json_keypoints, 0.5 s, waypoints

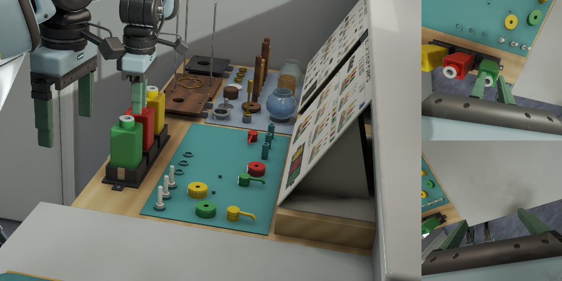R 443 -263 309, 0 0 -100, 0 -100 0, 110. L 390 140 177, 0 0 -100, 15 -99 0, 26. Base. Camera 887 -1062 717, -24 87 -43, 95 30 6
{"right": {"points": [442.7, -262.8, 429.0, 442.7, -198.4, 308.7, 442.7, -328.4, 309.4]}, "left": {"points": [390.1, 139.3, 297.0, 393.7, 116.8, 177.0, 386.9, 162.2, 177.1]}, "base": [0.0, 0.0, 0.000]}

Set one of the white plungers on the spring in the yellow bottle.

{"right": {"points": [443.3, -262.8, 428.5, 443.2, -198.4, 308.1, 443.3, -328.4, 308.8]}, "left": {"points": [473.4, 132.3, 196.6, 479.7, 110.5, 76.6, 467.2, 154.7, 76.7]}, "base": [-0.1, 0.1, 0.000]}
